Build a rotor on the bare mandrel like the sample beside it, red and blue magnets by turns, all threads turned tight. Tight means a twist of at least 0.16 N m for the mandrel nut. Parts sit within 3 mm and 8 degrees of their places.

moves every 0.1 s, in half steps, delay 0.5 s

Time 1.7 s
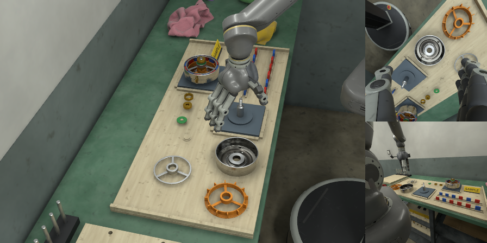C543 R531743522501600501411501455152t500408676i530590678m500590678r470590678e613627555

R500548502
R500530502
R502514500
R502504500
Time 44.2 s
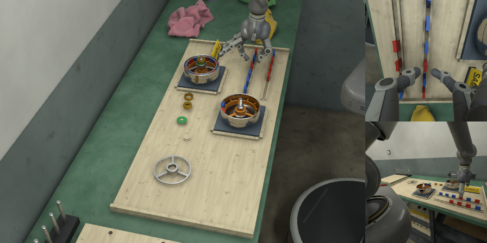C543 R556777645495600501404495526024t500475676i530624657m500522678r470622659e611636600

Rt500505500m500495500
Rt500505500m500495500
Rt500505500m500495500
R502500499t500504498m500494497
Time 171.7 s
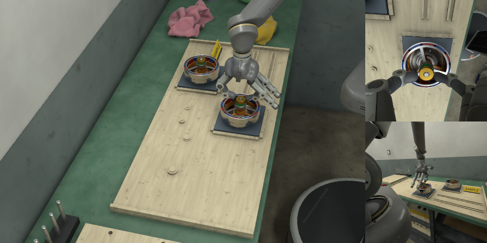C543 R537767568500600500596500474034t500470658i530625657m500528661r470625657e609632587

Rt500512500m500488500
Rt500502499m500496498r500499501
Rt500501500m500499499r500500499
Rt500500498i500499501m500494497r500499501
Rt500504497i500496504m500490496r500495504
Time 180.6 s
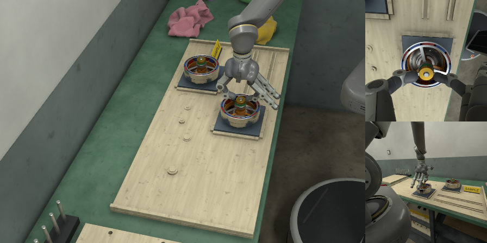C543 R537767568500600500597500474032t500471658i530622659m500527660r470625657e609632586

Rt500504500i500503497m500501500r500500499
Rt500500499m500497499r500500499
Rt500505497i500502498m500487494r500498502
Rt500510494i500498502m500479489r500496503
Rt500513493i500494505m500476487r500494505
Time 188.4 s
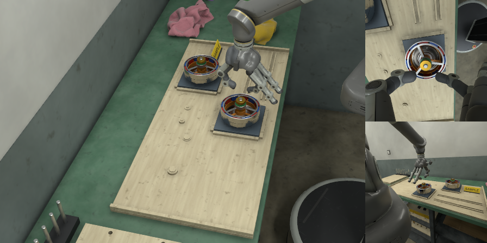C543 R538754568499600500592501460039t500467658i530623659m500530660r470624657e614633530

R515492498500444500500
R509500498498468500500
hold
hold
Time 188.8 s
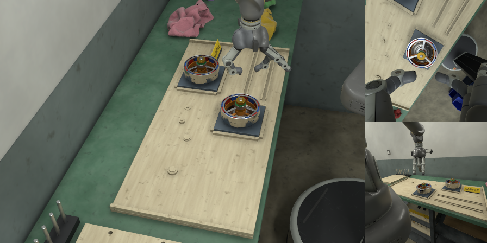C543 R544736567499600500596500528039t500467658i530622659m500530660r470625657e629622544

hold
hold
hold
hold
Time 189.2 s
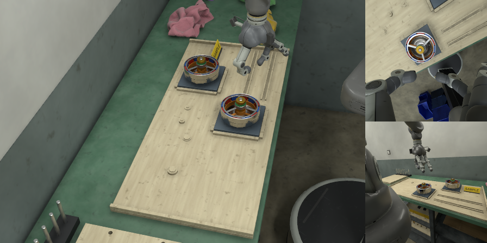C543 R547734567500600500573500568039t500467658i530622659m500530660r470625657e634619550

hold
hold
hold
hold
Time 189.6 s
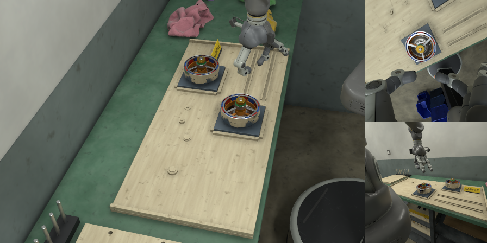C543 R547734567500600500573500568039t500467658i530622659m500530660r470625657e634619550

hold
hold
hold
hold
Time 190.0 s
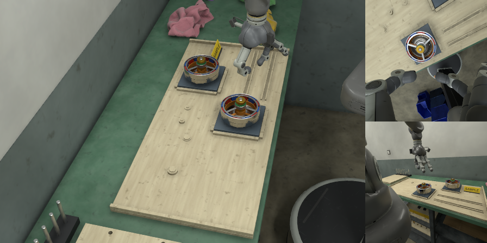C543 R547734567500600500573500568039t500467658i530622659m500530660r470625657e634619550

hold
hold
hold
hold
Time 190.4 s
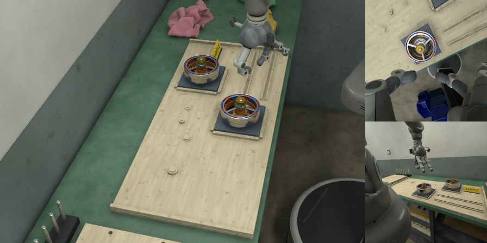C543 R547734567500600500573500568039t500467658i530622659m500530660r470625657e634619550

done
